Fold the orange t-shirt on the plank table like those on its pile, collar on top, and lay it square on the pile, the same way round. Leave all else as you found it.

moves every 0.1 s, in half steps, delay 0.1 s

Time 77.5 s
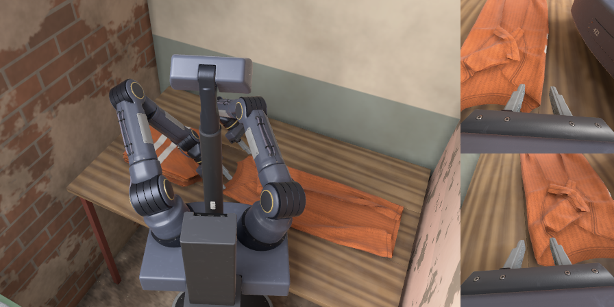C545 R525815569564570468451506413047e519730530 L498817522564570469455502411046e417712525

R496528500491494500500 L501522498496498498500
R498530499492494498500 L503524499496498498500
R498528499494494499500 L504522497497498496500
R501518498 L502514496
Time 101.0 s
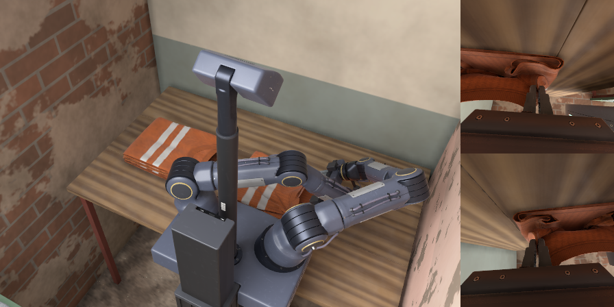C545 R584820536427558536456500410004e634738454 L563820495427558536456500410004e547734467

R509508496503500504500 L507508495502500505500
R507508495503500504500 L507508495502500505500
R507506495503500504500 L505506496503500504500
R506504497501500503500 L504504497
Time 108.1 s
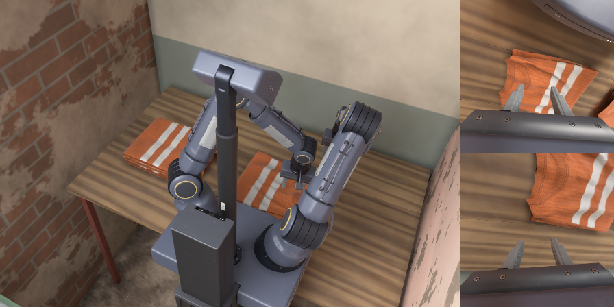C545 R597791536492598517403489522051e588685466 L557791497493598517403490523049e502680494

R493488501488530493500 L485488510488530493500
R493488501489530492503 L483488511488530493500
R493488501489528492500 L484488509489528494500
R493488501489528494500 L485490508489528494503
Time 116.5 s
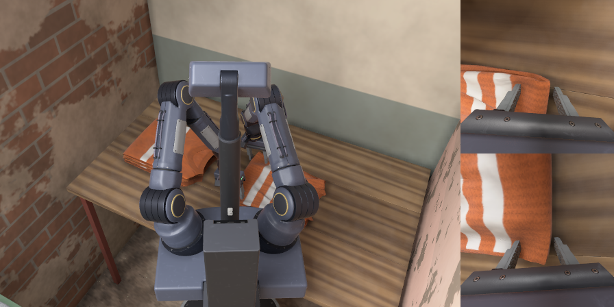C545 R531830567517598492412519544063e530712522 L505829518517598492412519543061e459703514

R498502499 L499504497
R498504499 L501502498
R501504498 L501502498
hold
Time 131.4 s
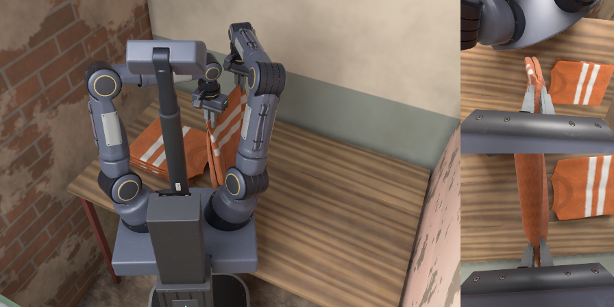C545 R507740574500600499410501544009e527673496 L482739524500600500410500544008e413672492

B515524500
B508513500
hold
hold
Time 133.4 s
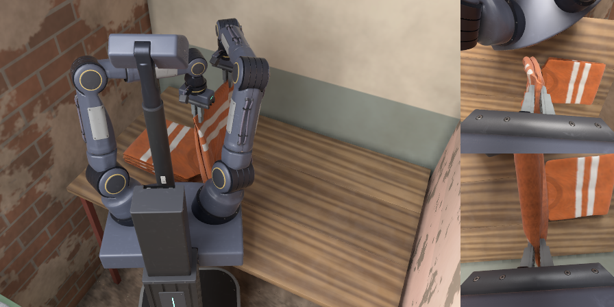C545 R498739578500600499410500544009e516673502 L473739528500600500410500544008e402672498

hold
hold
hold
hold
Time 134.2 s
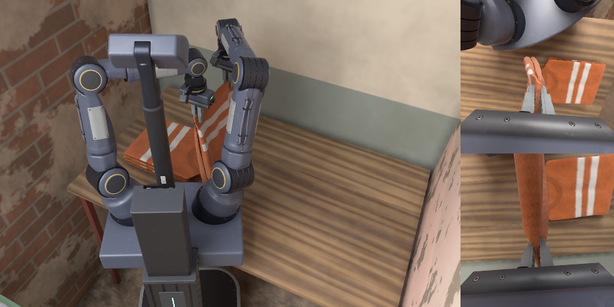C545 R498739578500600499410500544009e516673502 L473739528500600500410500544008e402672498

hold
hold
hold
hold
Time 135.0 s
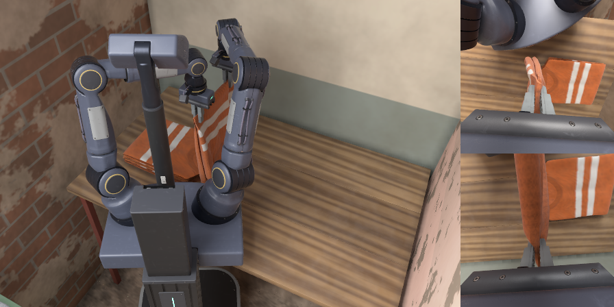C545 R498739578500600499410500544009e516673502 L473739528500600500410500544008e402672498

hold
hold
R503498495 L503498495 B501501501
R511498488500502500500 L507498490500502500500 B503502503
R518498483 L513500484 B505504506
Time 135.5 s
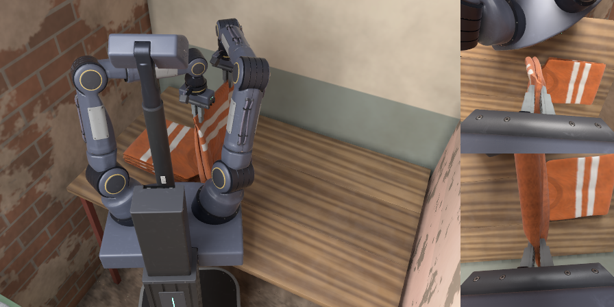C545 R499739578500600499410500544009e516673502 L474739528500600500410500544008e402672498

R523498478500504500500 L518500480500504500500 B508506508
R528498474 L521498477500504500500 B510507510
R531498471500504500500 L525498475500504500500 B511508511
R536498467500504500500 L528498472500504500500 B511509512
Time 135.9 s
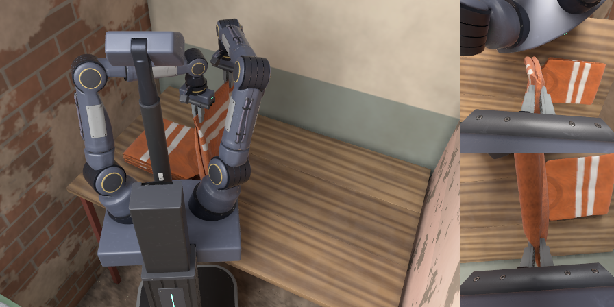C545 R499740578500600500410500544009e516673502 L474739528500600500410500544008e401672500

R537498465500506500500 L528498469500506500500 B511509512
R533498468 L525500470 B510509511
R531498471499504497500 L522500476501504498500 B510508510
R527498476501504498500 L520498479501504498500 B509507509
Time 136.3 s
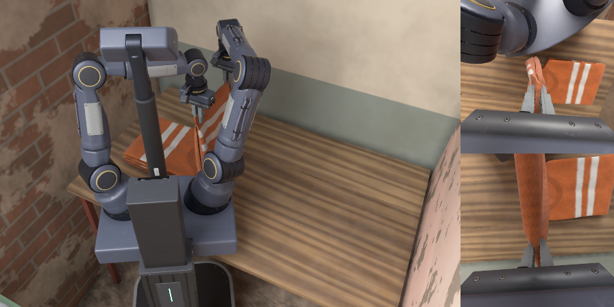C545 R499740578500600499410500544009e517673502 L474740528500600500410500544008e400672503

R522498480500504500500 L517498482 B507505508
R515498485 L512498486500502500500 B505504505
R508496489 L506498489 B503502503
hold
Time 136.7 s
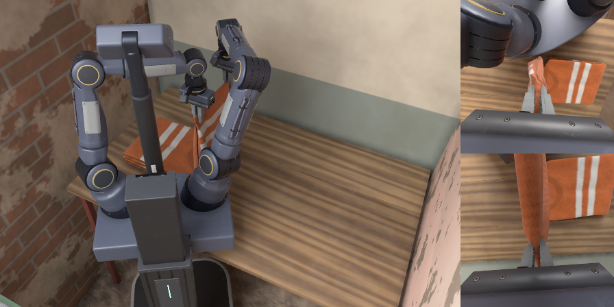C545 R499740578500600499410501545009e517673503 L474739528500600500410500545008e399673505

hold
hold
hold
hold
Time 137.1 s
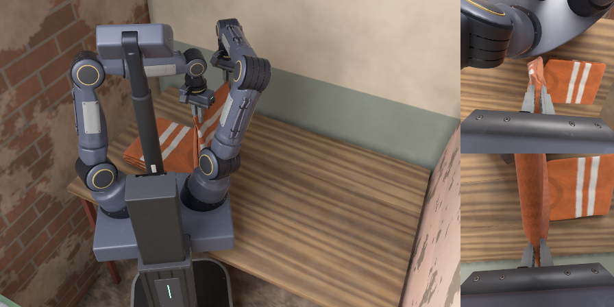C545 R499739578500600499410501544009e517673503 L474739528500600500410500544008e399673505

hold
hold
hold
hold
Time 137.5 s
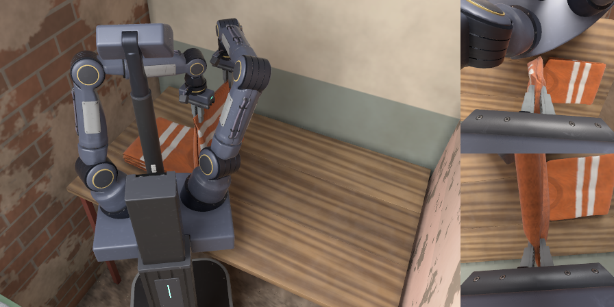C545 R499739578500600499410501544009e517673503 L474739528500600500410500544008e399673505

R493506501 L494508499
R487516502 L487516502
R482520504 L483520507
R481518506 L481520506
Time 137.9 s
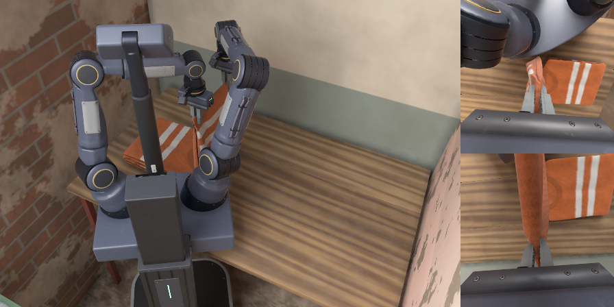C545 R497742579500600499410501544009e516673504 L472742529500600500410500544008e398673505

R480520508 L481520506
R480520508 L480520508
R478520507 L480522508
R477520508502498501500 L478522507
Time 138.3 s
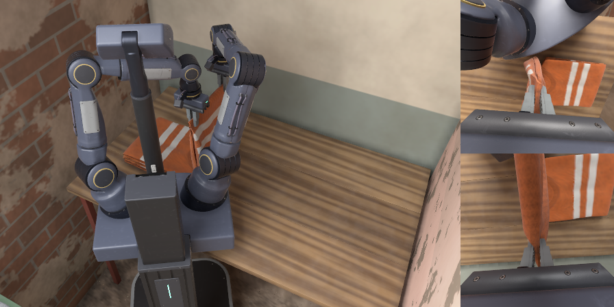C545 R493747581500600499410501544009e513673507 L468747531500600500410500544008e396673506

R476520507 L475520509
R475520509 L475520509500498500500
R472520510501500498500 L472520510
R471518512 L471520512498500499500
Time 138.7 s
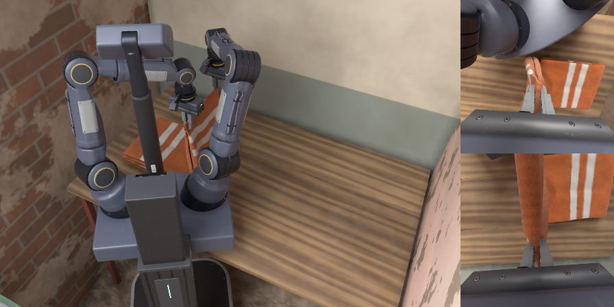C545 R488752584500600500410500544009e510673511 L463752534500600500410500544008e393673506

R468518513499500497500 L468518513499500497500
R467518514 L468518513499500497500
R466518513499500497500 L466518513
R466516513 L465518515499500497500
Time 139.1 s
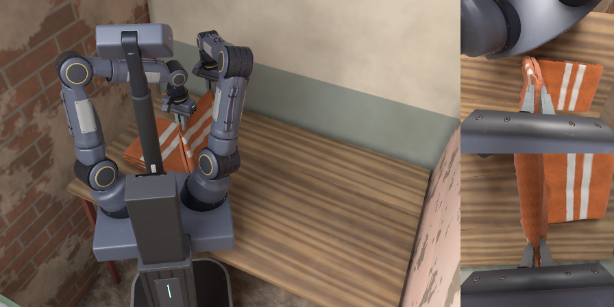C545 R481756587502600499410502544009e505673516 L456756537502600499410502544008e389673506

R463516514499500497500 L463518514
R463518514 L464518512499500497500
R463522514499500497500 L465520515499500497500
R465522515 L465522515499500497500
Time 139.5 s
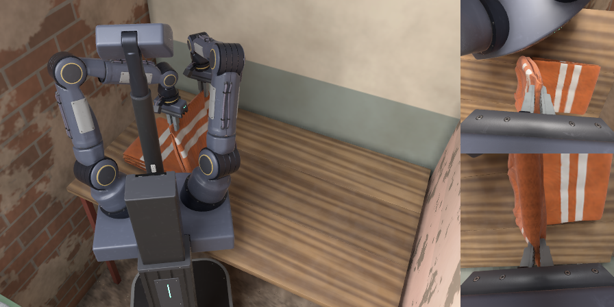C545 R473761591504600498410505544009e499674523 L449761541504600498410505544008e384673505

R466522513499500497500 L466524513499500497500
R468522513499500497500 L468524513499500497500
R480514508 L480516508
R495504502
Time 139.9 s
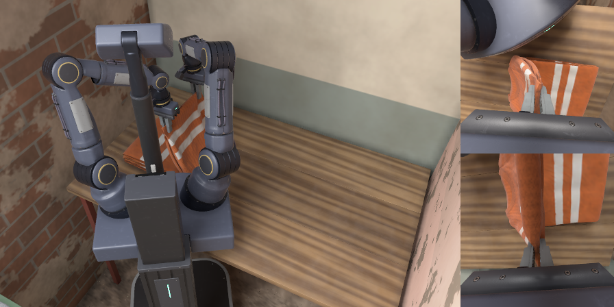C545 R466766594506600497410507544009e492677529 L442766544506600497410507544008e381673505

hold
hold
L499498497
hold
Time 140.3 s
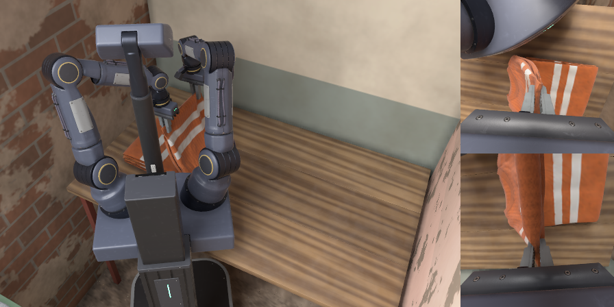C545 R466766594506600497410506544009e491677529 L442766544506600497410507544008e381673505

hold
R500498500 L500498500
hold
hold
hold
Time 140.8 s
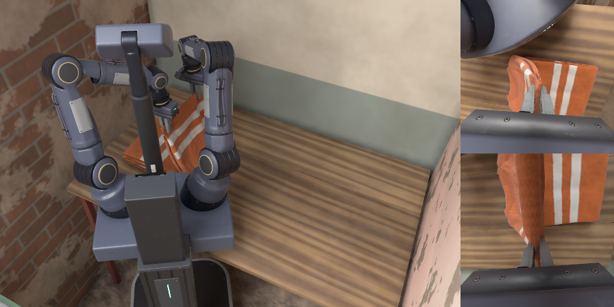C545 R466766594506600497410507544009e491677530 L441766544506600497410507544008e380673505

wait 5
R487510502499500497500 L487512502499500497500
R473524508498500495500 L473524508497498496500
R466530513498500495500 L466530513496498495500
R467530514497500496500 L467530514498500495500
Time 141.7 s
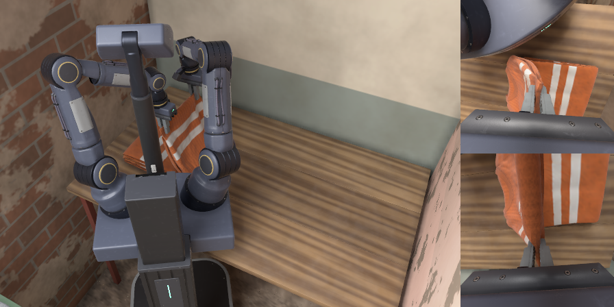C545 R463769595508600496411509544009e488678532 L439769545508600496410508544008e379674506

R468530513497500496500 L468530513500500496500
R468530513499500497500 L468530513499500497500
R468530513499500497500 L468530513497500496500
R468532513499500497500 L468532513
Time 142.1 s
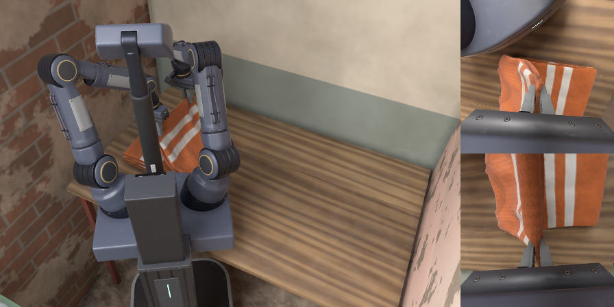C545 R456776599511599494411512544009e480683539 L431776549511599495411512543008e377675508

R470530514499498497500 L468532513499500497500
R470530514499498497500 L470530514499500497500
R471530512499500497500 L473530513499500497500
R471532512499500497500 L471532512499500497500
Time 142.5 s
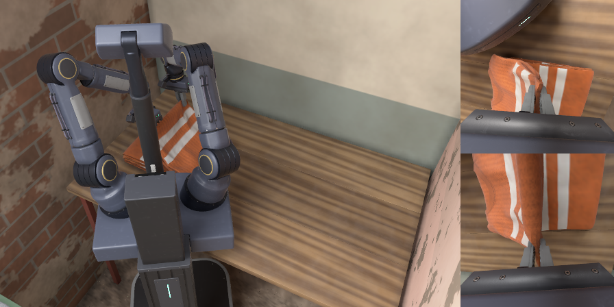C545 R450782602513599494411515543008e473688544 L425782552513599493411515543008e375676511

R473530513499500497500 L471530512497500496500
R474530511499500497500 L474528511
R474530511499500497500 L474530511499500497500
R474530511499500497500 L474530511
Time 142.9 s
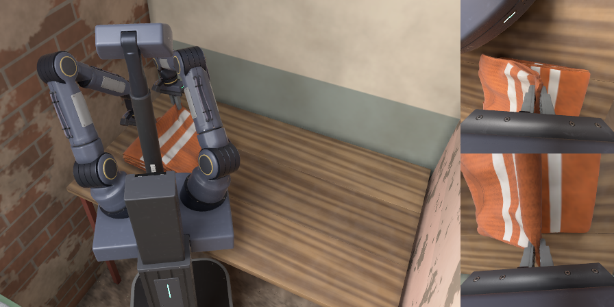C545 R443790605516598492411517543008e467695549 L418790555516598492412518543008e373679516

R476530512499500497500 L474530511499500497500
R476528510499500497500 L476530510499500497500
R477528508499500497500 L479528509499500497500
R480526508 L480524508499500497500
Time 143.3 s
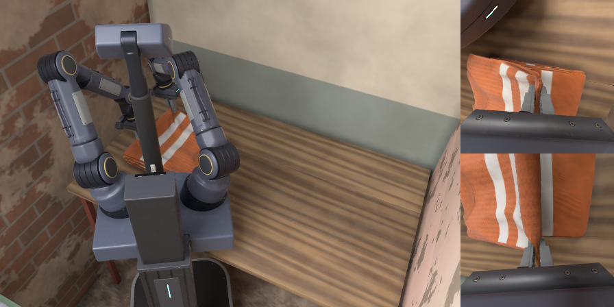C545 R437797608518598491412520543008e461702553 L413797558518598491412520543008e370682521

R488514505 L488514505
R496504500 L497504501
R501498498500500500500
hold
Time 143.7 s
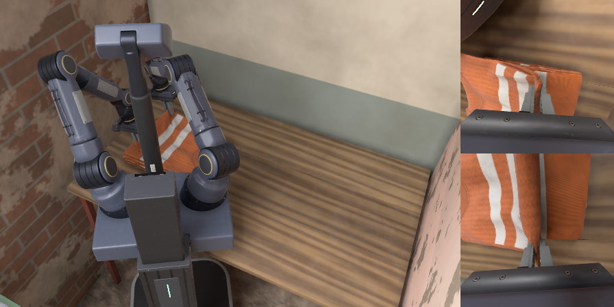C545 R434801610519598491412521543008e458706555 L410801560519598491412521543008e369684524

hold
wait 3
R504498497 L504498497
hold
hold
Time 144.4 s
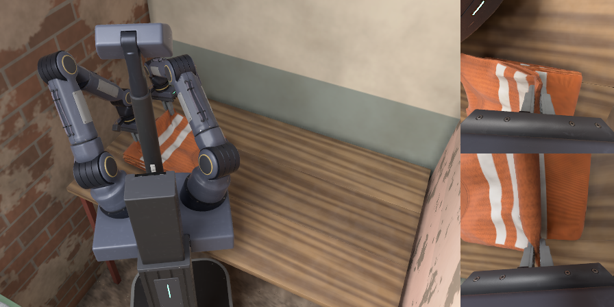C545 R434801610519598491412521543008e458706555 L410801559519598491412521543008e369684523

hold
hold
R496504503 L496506503
R493510505 L493512505
R490516506499500497500 L491514509
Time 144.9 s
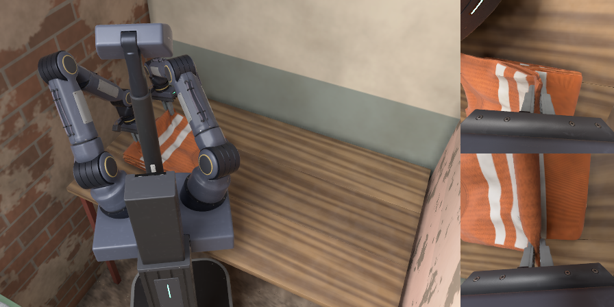C545 R434802610519598491412521543008e458707555 L409802560519598491412521543008e369684524

R489516508 L489516508
R488518510 L486518509499498497500
R488518510 L486518509
R486520509 L486520509
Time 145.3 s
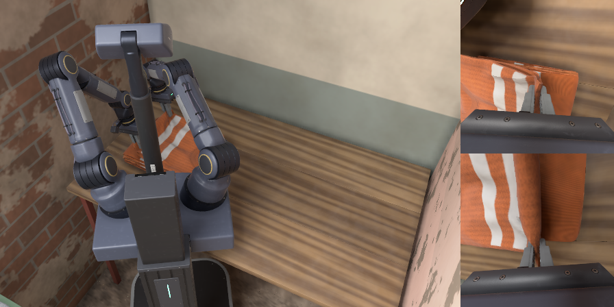C545 R431806612520597490412522543008e456712557 L407806562520597490412522542008e368687527

R485520508 L486520509
R485520508501500498500 L485520508
R485518508499500497500 L485520508501500498500
R486518506 L485518508499500497500
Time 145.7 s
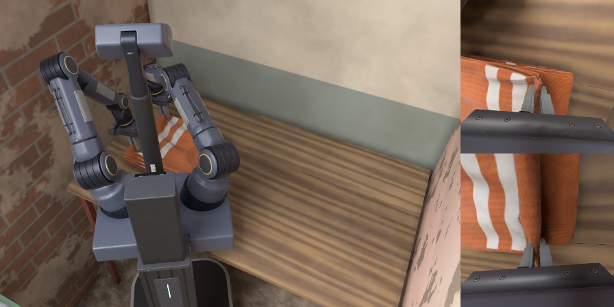C545 R428810614521597490413523543008e453718559 L403811564520597490412523542008e366690531

R486518504 L486516506
R489514503 L489514503
R489510503500500500500 L489512503
R495506502 L495506502500500500500
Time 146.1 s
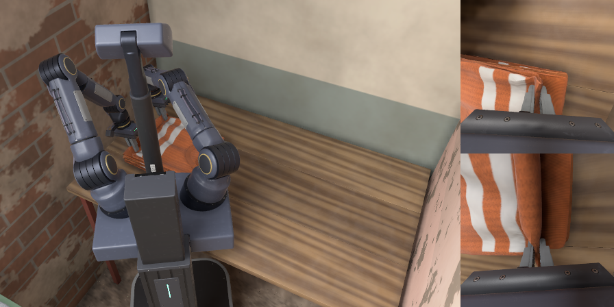C545 R425814616522597490413524543009e450724561 L400814566522597490413524542008e364693533

R498504499500500500500 L498502499
hold
hold
hold
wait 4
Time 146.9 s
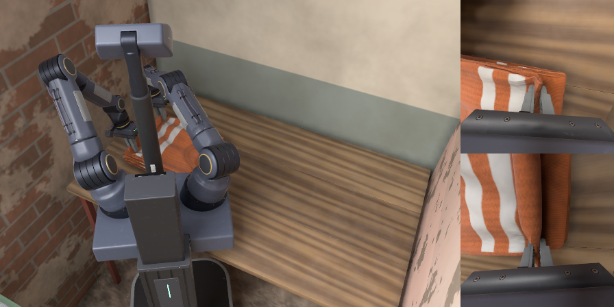C545 R424815616522597489413525543009e449727561 L400815566522597489413524542008e363694534

hold
R497500501503500504510 L498500499501500503510
R495498502503500506514 L495498502502500505514
R495498502503500506500 L493498501503500506500
R494498503503500506521 L493498501505500507515
R492498502504500509500 L495496502503502506500
